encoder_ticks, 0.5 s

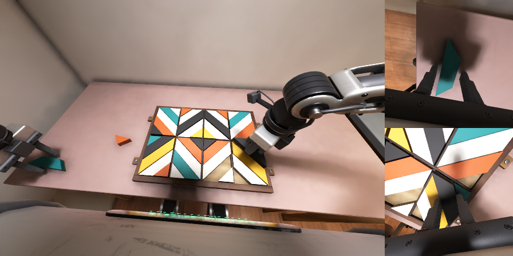R joints 110 51 -121 137 -95 68 40, 303 -168 60, 5 4 -100, 70 -71 0, 30. L joints 116 119 -121 122 -105 91 92, 226 476 27, 0 0 -100, 100 -8 0, 45. Torso joints 352. Base. Head 4 55. Camera 112 5 414, 57 4 -82, 7 -100 0
3305,2630,666,3612,966,2818,2499,30,3372,3404,671,3441,858,3079,3097,45,352,0,0,2048,2094,2673

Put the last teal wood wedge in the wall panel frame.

3287,2629,656,3609,941,2809,2504,0,3370,3403,670,3441,858,3077,3097,20,352,0,0,2048,2093,2672
